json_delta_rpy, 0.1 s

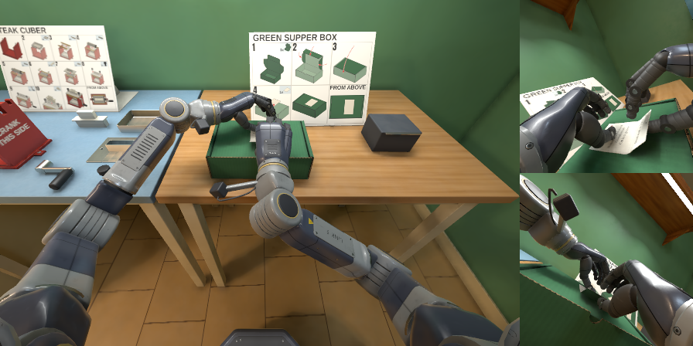R 541 -12 968, 85 -1 -53, 53 -1 85, 16, tips 14 31 124, 21 62 125, 4 62 125, -12 62 121, -28 65 109. L 618 -20 966, 13 -73 -67, -41 57 -71, 27, tips 15 -27 123, 21 -69 125, 4 -69 125, -13 -69 121, -27 -72 109. Base. Head 0 45. Camera 115 0 1271, 71 0 -71, 0 -100 0

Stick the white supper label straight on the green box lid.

{"left": {"position": {"x": -4.4, "y": -0.1, "z": 0.4}, "grip": 0.35}}
